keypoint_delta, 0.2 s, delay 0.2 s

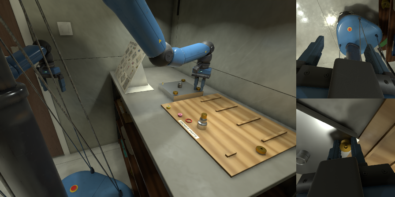R 301 329 781, 0 100 0, 87 0 -50, 26. L -527 331 752, 0 100 0, 100 0 -9, 94. Base. Camera 377, 1 46 89, 100 -1 0

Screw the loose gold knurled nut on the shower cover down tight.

R500499500536501497464501503 L500500500 B500500500
